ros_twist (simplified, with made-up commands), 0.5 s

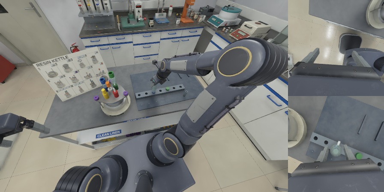R 451 -277 134, 34 12 -93, 32 -95 0, 50. L 271 340 286, 0 0 -100, 0 -100 0, 110. Base. Head -22 55. Camera 38 -27 659, 53 -22 -82, -37 -93 0

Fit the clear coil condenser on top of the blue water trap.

right_twist: {linear: {x: -0.001, y: -0.001, z: -0.023}, angular: {x: -0.02, y: 0.01, z: 0.00}}
right_gripper: {position: 0.010}
left_twist: {linear: {x: 0.001, y: 0.000, z: 0.000}, angular: {x: 0.00, y: 0.00, z: 0.00}}
left_gripper: {position: 0.110}
cmd_vel: {linear: {x: 0.000, y: 0.000}, angular: {z: 0.000}}
head: {pan: 0.00, tilt: 0.00}
